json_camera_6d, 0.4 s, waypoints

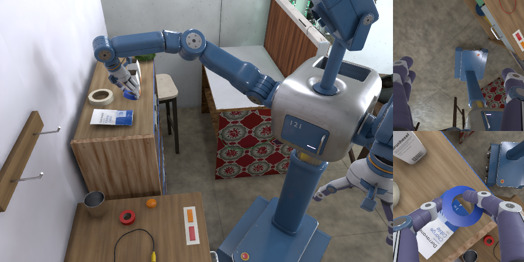R -277 -163 1209, 21 53 82, 85 31 -42, 40, tips 0 -30 145, 12 14 143, -12 41 147. L 326 172 598, 0 76 65, -78 -41 47, 126, tips 0 75 145, 12 -74 147, -12 -74 147. Camera 1901, 0 -76 -65
{"right": {"position": [-0.277, -0.163, 1.209], "rotation": [0.480, -0.788, 0.385, 0.851, 0.312, -0.423], "gripper": 0.040, "thumb": [0.000, -0.030, 0.145], "index": [0.012, 0.014, 0.143], "middle": [-0.012, 0.041, 0.147]}, "left": {"position": [0.326, 0.172, 0.598], "rotation": [-0.624, 0.512, -0.591, -0.782, -0.407, 0.473], "gripper": 0.126, "thumb": [0.000, 0.075, 0.145], "index": [0.012, -0.074, 0.147], "middle": [-0.012, -0.074, 0.147]}}

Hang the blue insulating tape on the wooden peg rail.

{"right": {"position": [-0.278, -0.137, 1.154], "rotation": [0.665, -0.592, 0.455, 0.726, 0.370, -0.580], "gripper": 0.025, "thumb": [0.000, -0.010, 0.139], "index": [0.012, 0.013, 0.143], "middle": [-0.012, 0.007, 0.139]}, "left": {"position": [0.327, 0.172, 0.598], "rotation": [-0.624, 0.510, -0.592, -0.782, -0.407, 0.473], "gripper": 0.126, "thumb": [0.000, 0.075, 0.145], "index": [0.012, -0.074, 0.147], "middle": [-0.012, -0.074, 0.147]}}
